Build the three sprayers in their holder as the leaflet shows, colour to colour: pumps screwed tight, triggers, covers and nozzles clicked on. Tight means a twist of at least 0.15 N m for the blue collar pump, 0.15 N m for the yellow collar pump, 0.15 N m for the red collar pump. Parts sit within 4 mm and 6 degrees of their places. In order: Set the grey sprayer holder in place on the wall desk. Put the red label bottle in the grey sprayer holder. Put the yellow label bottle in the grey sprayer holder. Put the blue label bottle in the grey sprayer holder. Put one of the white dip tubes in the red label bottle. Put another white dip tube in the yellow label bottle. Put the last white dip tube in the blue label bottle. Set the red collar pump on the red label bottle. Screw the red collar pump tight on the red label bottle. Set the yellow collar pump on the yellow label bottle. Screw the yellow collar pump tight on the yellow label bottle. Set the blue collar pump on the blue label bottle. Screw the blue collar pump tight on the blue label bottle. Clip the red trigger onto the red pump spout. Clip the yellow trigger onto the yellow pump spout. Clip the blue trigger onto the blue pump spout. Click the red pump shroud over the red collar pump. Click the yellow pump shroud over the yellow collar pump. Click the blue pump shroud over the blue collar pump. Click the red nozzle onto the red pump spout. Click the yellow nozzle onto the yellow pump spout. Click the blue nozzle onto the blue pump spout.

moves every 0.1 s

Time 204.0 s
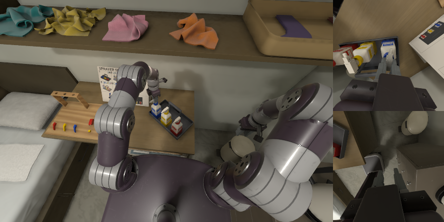C556 R599662317500600500599500490031e570553281 L478681387500600500453501588016e468581333

L500500499500557499500
L500500499500557499500
L500500499500558499500
L500500499500558499500
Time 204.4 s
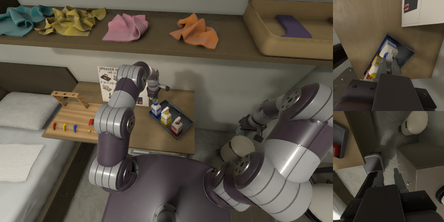C556 R599662317500600500599500490031e570553281 L478681387500600500549500587016e468581333

L500500498500557499500
L500500498499557499500
L499500498499558499500
L499500498499558499500
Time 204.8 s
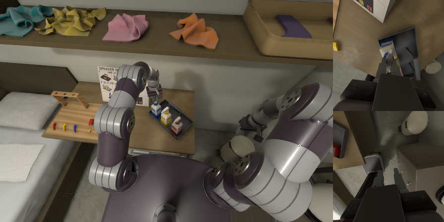C556 R599662317500600500599500490031e570553281 L478681388500600500596500528016e468581333

L499500498499557499500
L500500498499557499500
L499500498499554500500
L499500498499535500500
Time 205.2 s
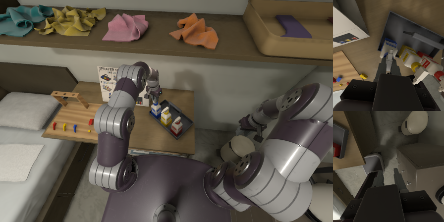C556 R599662317500600500599500490031e570553281 L478681387500600501577500437016e468581333

L499500498499515500529
hold
L499499499
L499498500500500500500
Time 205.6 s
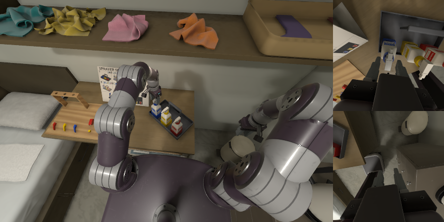C556 R599662317500600500599500490031e570553281 L478681387500600500568500427045e468581333

L500499499500496500540
L500499499500475500540
L499499499500454500519
L499499499500445500500
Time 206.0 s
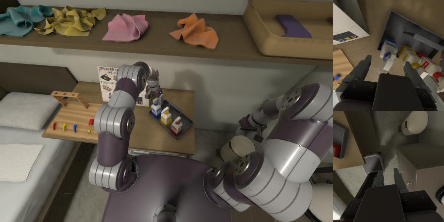C556 R599662317500600500599500490031e570553281 L478681387500600500585500447094e468581333

L499499499500443500500
L500499500500442500500
L500499499499442500500
L499499499499443500500
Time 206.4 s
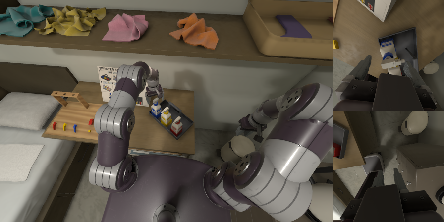C556 R599662317500600500599500490031e570553281 L478681387501600500595499532094e468581333

L499499499500443501500
L499499499500443501500
L500499499500443500460
L500500499500443500460
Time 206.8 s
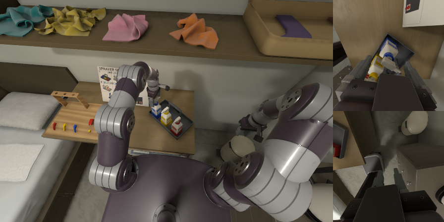C556 R599662317500600500599500490031e570553281 L478681387501600500525500597094e468581333

L499500499500443501460
L499499499500442501476
L499499499500446500500
L499499499500465500500
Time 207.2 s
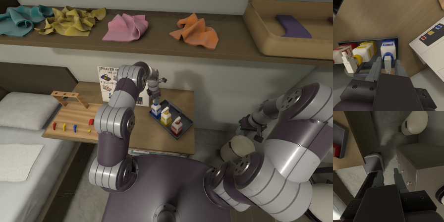C556 R599662317500600500599500490031e570553281 L478681387501600499442501582040e468581333

L499499499500485500460
L500499499
hold
hold
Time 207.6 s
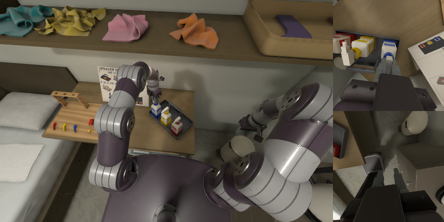C556 R599662317500600500599500490031e570553281 L478681387501600500432501573016e468581333

L499499499500504500500
L499499499500523500500
L499499499500543500500
L499499498500551499500
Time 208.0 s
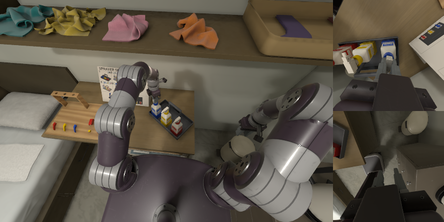C556 R599662317500600500599500490031e570553281 L478681387500600500461500592016e468581333

L499499498500553499500
L500499499500553499500
L500500499500553500500
L500500499500553499500
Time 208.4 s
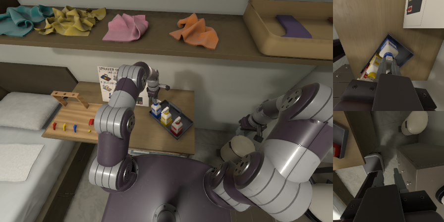C556 R599662317500600500599500490031e570553281 L478681387500600500540500592016e468581333

L500499498500553499500
L500499498499553499500
L500499499499553499500
L499500499499553499500
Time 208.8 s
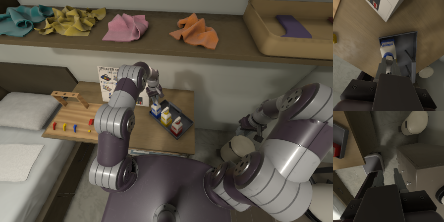C556 R599662317500600500599500490031e570553281 L478681387500600500590500543016e468581333

L499500498500553499500
L500500498500554499500
L500500498499551500500
L500499498499539500500
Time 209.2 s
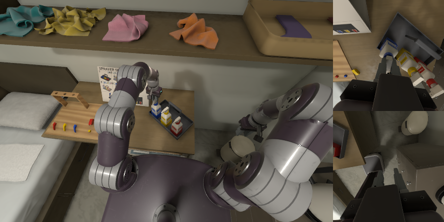C556 R599662317500600500599500490031e570553281 L478682388500600500589500455016e468581333

L499499498499526500500
L499499498499517500500
L499499498499512500500
R499499499 L499499498499508500500
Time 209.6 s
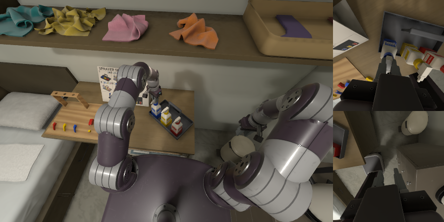C556 R599662317500600500599500490031e570553281 L478682387500600501574500432016e468581333

L499499498499506500500
L499499498499505500500
hold
hold
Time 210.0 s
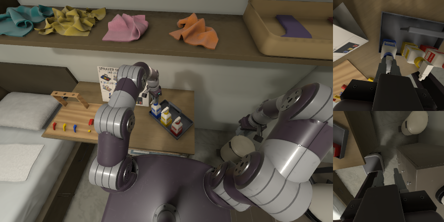C556 R599662317500600500599500490031e570553281 L478682387500600501569500428016e468581333

L499499498499502500520
hold
hold
hold
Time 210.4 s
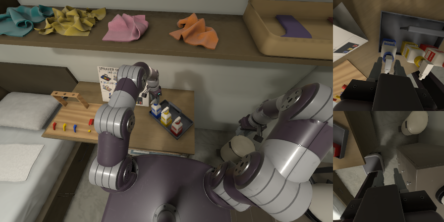C556 R599662317500600500599500490031e570553281 L478682387500600500568500427036e468581333

R498500500500499500495 L499498500
R490502500500492500500 L499490499
R479504501500484500500 L498483498
R470506502500478500500 L494484494499499500500
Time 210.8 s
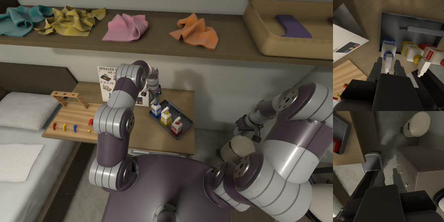C556 R594663317500600500600500502026e568553281 L477678387500600500568500427036e467579332

R464507503500473500500 L487490489497497500500
R461508504500470500500e487498509 L475495478495495501500e495498499
R460509505501470501500e494498506 L464498467493492501500e482486491
R460509504501470501500 L457498459493489501500
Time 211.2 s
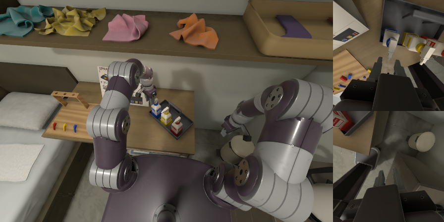C556 R578668320501600500590500544026e562553284 L467676378500600493574495432036e462574329

R461509503500470501500 L454498454492488501500
R461509503500470501500 L453498453493486501500
R461509504501470501500 L453497454495484501500
R461509504501470501500 L452496455497482501500
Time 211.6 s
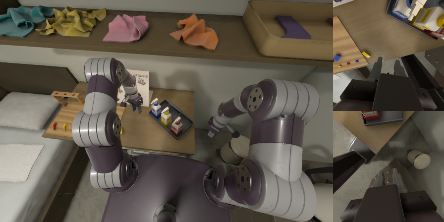C556 R561672322501600500561500579026e555555288 L448675358502599484586490450036e451566322

R461509504500470501500 L452495457499481501500
R462509504500470501500 L453492460502480501500
R462509504500470501500 L455487464504479503500
R462509504501470501500 L464482473506483504500
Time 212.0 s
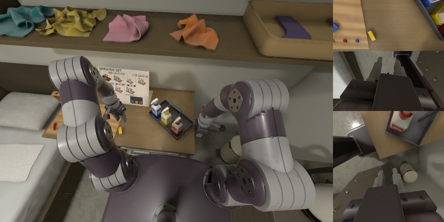C556 R547676324501600499525500597026e547558292 L430673343506599488596491474036e439558309

R463509504501471502500 L475479483507488504500
R469508503500476502500 L487478493506494504500
R478505502500482501500 L495481499505498504500
R488502501500490501500 L499489500
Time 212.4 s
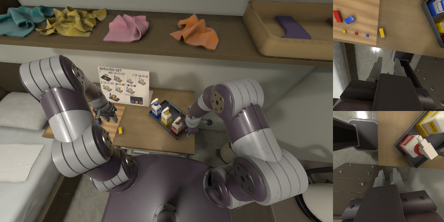C556 R532680326501600500486501599026e539561295 L420664337502600499599498489036e439551299

hold
L501498500
hold
R501500499
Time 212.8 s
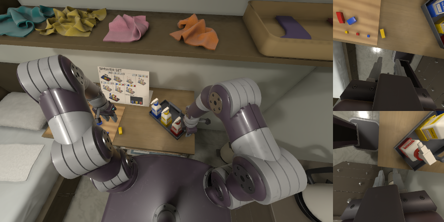C556 R530680326500600500480501598026e538562295 L420662337500600499599500489036e439551298

hold
R502500499 L501499498
hold
L502499499
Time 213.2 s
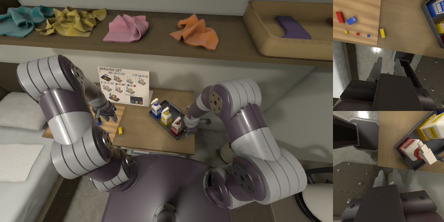C556 R530680326500600500480501598026e539562295 L420662337500600499599499489036e439551298

hold
hold
hold
B500501500
B500506500
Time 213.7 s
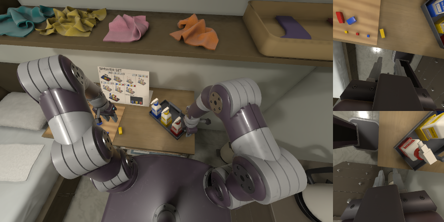C556 R530680326500600500480500598026e538562295 L420662337500600499599500489036e439551298

B500512500
B500518500
B500524500
B500529500
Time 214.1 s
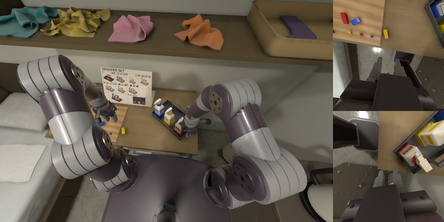C556 R530681326500600500480500598026e536562296 L420662337500600499599500489036e437551299

L498500499 B500535500
B500540501
B500545501
B500550500
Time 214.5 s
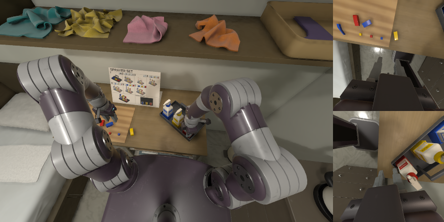C556 R530681326500600500480500598026e538562296 L420662337500600499599500489036e439551298

B500554500
B499557500
B499561500
B500564500
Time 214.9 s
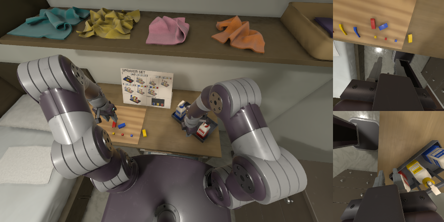C556 R530681326500600500480500598026e538562295 L420662337500600499599500489036e439551298

B500566501
B500568501
B500570500
B500570500
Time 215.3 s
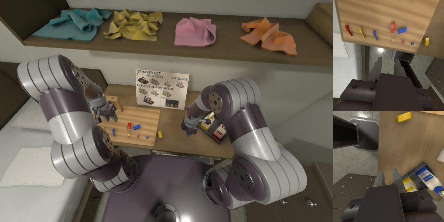C556 R530681326500600500480501598026e538562295 L420662337500600499599500489036e439551298

B499570500
B499570500
B500570501
B500568501
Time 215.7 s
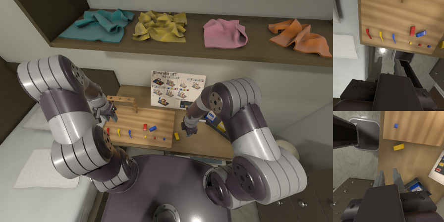C556 R530680326500600500480500598026e535562296 L420662337500600499599499489036e436551299

B500566500
B500564500
B500561500
B499558500
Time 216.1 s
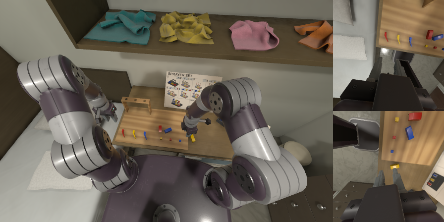C556 R530680326500600500480501598026e539562295 L420663337501600499599499489036e440551298

B499554501
B500550501
B500546500
R502500500 B500541500
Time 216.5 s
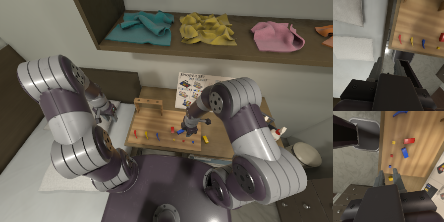C556 R531680326500600500480501598026e539562296 L421663337501600499599499489036e440551298

B500535500
B500529500
B500524500
B500518500
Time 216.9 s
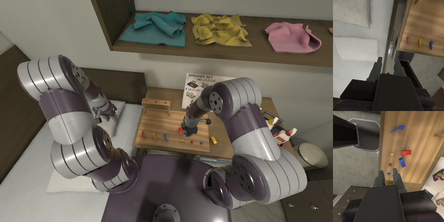C556 R531681326500600500480501598026e538562296 L421663337501600499599499489036e439551298

B500512500
B500506500
hold
hold
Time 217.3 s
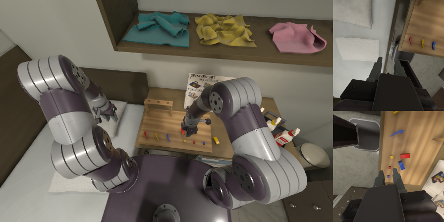C556 R531681326500600500480501598026e540562295 L421663337501600499599499489036e441551298

hold
hold
hold
hold
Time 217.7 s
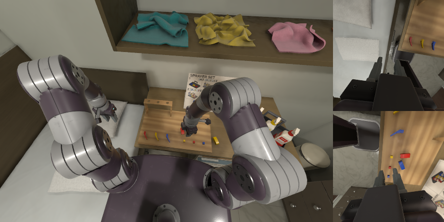C556 R530681326500600500480501598026e538562296 L420663337500600499599499489036e439551298

hold
hold
R486506501500489500500
R470512503500477500500
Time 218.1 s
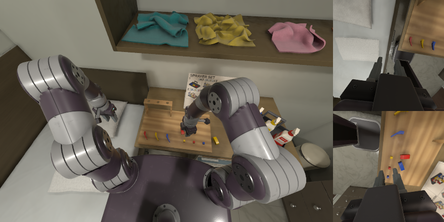C556 R529681326500600500478501598026e537563297 L420662337500600499599500489036e439551298

R456517506500467500500
R446519507500460501500
R442520507500457502500
R441520507500456502500
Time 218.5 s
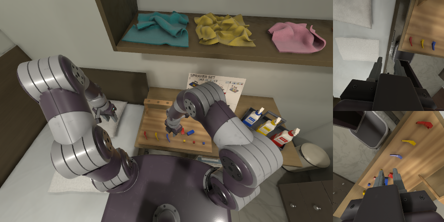C556 R506690329501600499426502567026e522572301 L420663337500600499599500489036e440551298

R441520508501457502500
R442520507501457502500
R443522507500456502500
R444524507500457502500
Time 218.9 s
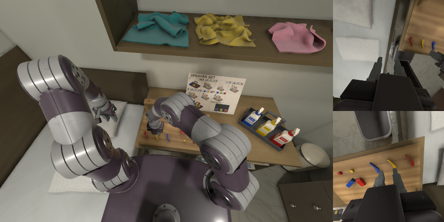C556 R480700333501600499400501507026e506587303 L420662337500600500599500489036e440551298

R451526506501461502500
R461527505501466502500
R476523503501475502500
R490518501501485502500
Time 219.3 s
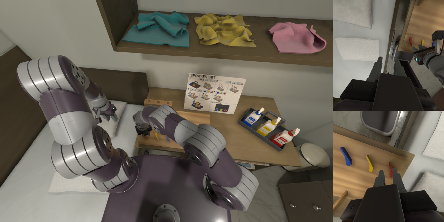C556 R463711335501600500409501458026e497603303 L421663337500600500599500489036e440551298

R497510500500493501500
R499504499500498501500
R500501499
hold
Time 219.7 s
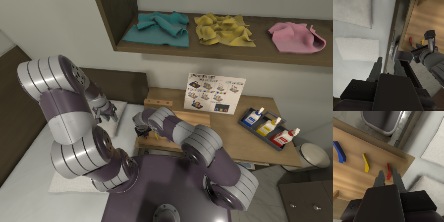C556 R461714335500600500412500452026e496606304 L420663337500600499599500489036e440551298

hold
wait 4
R501498499
hold
hold
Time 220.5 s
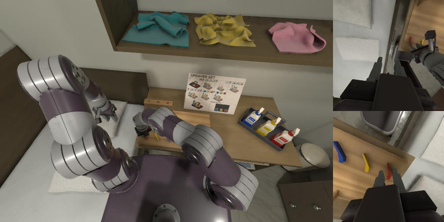C556 R462714335500600500412500452026e496606304 L420663337500600499599499489036e440551298

hold
R501505499
R500512499501499500500
R500518499
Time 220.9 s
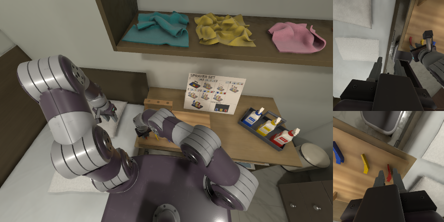C556 R462717335500600500412500452026e496608304 L420663337500600499599499489036e440551298

R501520499
R501518499
R501514499
R501508499
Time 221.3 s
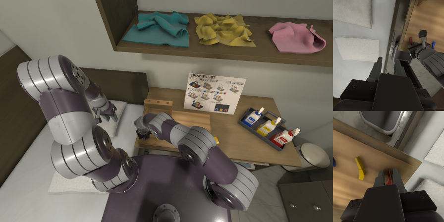C556 R461725335500600500413500451026e495616304 L420663337500600499599499489036e440551298

R501504499
hold
hold
hold
hold
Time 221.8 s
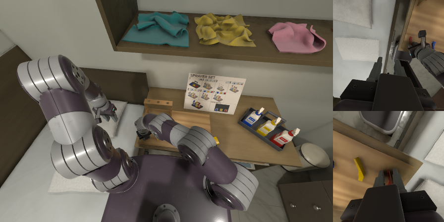C556 R462726335500600500413500452026e495617304 L420663337500600499599499489036e440551298

R500499499500500500474
hold
R501499499
hold
R501491499500502501500 L503498499501500499500
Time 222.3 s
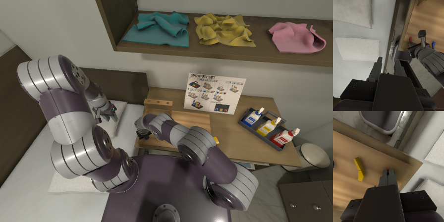C556 R461726335500600500413500452005e495617304 L420663337500600499599499489036e440551298

R500478499500504501500 L508496500503499497500
R501470500499516503500 L512493501504498495500
R502469502498534507500 L516492502506497494500
R503470505497546509500 L518491503507497493500
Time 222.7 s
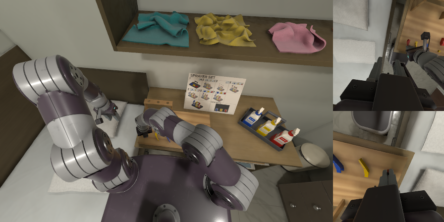C556 R462715336494600500403494477005e498605305 L425660338507600506599494492036e441549295

R504470507495549510500 L519490502507497492500
R504470508493549511500 L518490503507497491500
R505471508491548511500 L518490503506497491500
R506472509489548510500 L519490502506497492500
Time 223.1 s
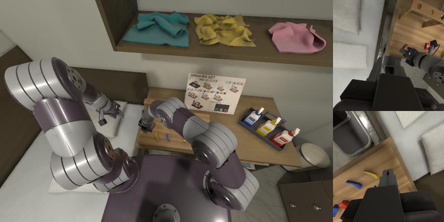C556 R463702339477597501416480551005e505593306 L433656340518597516598482495036e443547291

R506472510488547510500 L519490502507497492500
R507472510486546511500 L518490503507497491500e502497492
R507472510484546512500e510491502 L518490502506497491500e500495496
R506472511482545512500 L518489503506497491500
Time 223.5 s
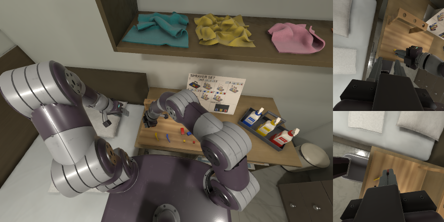C556 R465691344462593502476488596005e513585307 L440653342529592526596471498036e444546287

R506471511480544512500 L518489503506497491500
R507471510478543512500 L518489502506498491500
R507472510476542512500 L518489501506498491500
R507472510475541512500 L518490502506497491500
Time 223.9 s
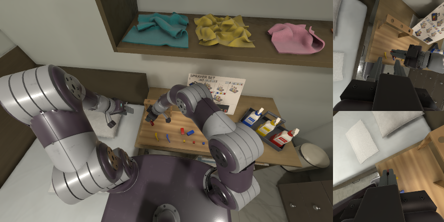C556 R468679350448585503541522588005e521578308 L448649343539585536591459498036e446546284

R507472510473540512500 L518490502506497491500
R507471510471539512500 L518489502506498491500
R507471510470538512500 L518488502505498491500
R507471510469537513500 L518489501505498491500
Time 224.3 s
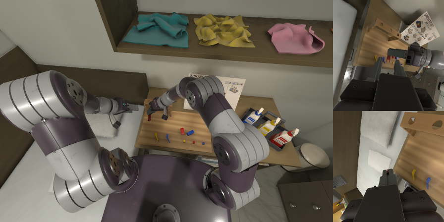C556 R471666354435576503573561532005e527572309 L455645345548575544585447498036e447547281

R506471510467536513500 L518489501506498491500
R506474508470531512500 L516490501505498491500
R505479506475524509500 L513492501504498493500
R503486504484515506500 L508494500503499496500
